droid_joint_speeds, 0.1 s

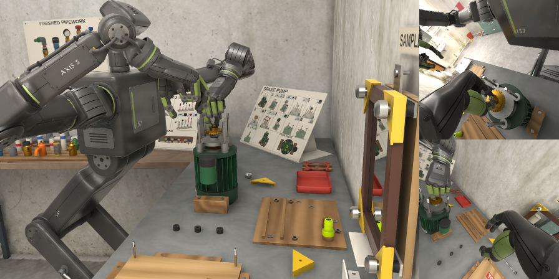R joints 118 84 -82 115 118 -74 6, 374 -283 344, 1 25 -97, 81 56 15, 43, tips 15 18 124, 24 75 125, 6 76 126, -10 40 66, -22 40 60. L joints 102 33 -82 110 126 -69 -36, 328 5 250, 0 0 -100, 40 92 0, 2, tips 15 -35 124, 17 -58 125, 7 -45 62, -10 -42 56, -22 -42 51. Torso joints 324. Base. Camera 723 -1034 487, -36 90 -25, 93 36 -5

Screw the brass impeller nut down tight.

[0.00, 0.00, 0.00, -0.01, 0.00, 0.00, -0.01, 0.56, 0.000, 0.000, 0.000, 0.000, 0.000, 0.000, 0.000, 0.000, 0.000, 0.000, 0.000, 0.000, 0.000, 0.000, 0.000, -0.23, -0.32, 0.22, -0.42, 0.30, -0.63, -1.02, 1.00, 0.000, 0.000, 0.000, 0.000, 0.000, 0.000, 0.000, 0.000, 0.000, 0.005, -0.011, -0.006, 0.000, 0.000, 0.000, 0.000, 0.000, 0.000, 0.00]
